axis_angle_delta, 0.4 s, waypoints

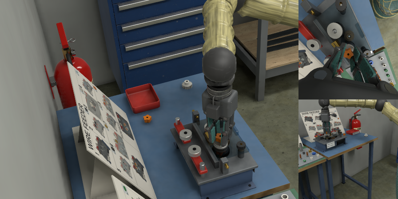R 809 -125 144, 0 0 -100, -43 90 0, 23. Camera 1400 611 1009, -37 -70 -61, -84 54 -11

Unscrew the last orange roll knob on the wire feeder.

position: 0.0 0.0 0.1; rotation: 0.00 0.00 -1.00 32.4; gripper: 3.6
